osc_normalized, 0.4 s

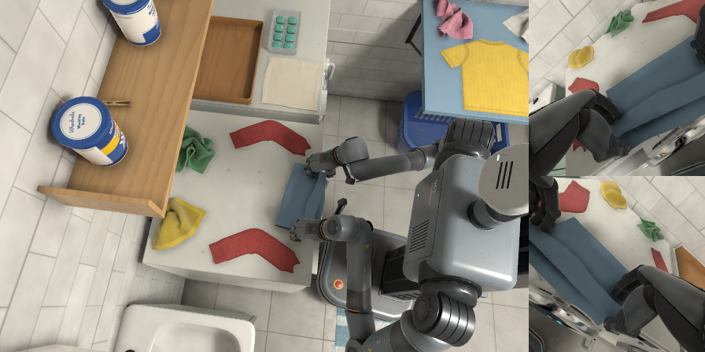R 399 -170 879, -16 -2 -99, 98 12 -16, 40, tips 17 19 124, 26 75 125, 6 75 124, -15 75 121. L 392 42 880, -16 -2 -99, -98 -12 16, 40, tips 17 -18 123, 26 -75 125, 6 -75 124, -15 -75 121. Base. Camera 469 305 2095, 10 -32 -94, -96 -28 0

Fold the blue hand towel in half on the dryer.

[0.003, -0.003, 0.014, 0.000, 0.000, 0.000, 0.17, 0.000, 0.000, 0.000, -0.003, 0.001, 0.006, 0.000, 0.003, 0.006, 0.000, 0.000, 0.000, 0.001, 0.002, 0.020, 0.000, 0.000, 0.000, 0.17, 0.000, 0.000, 0.000, 0.000, 0.000, 0.000, 0.000, 0.000, 0.000, 0.000, 0.000, 0.000, 0.000, 0.000, 0.000]
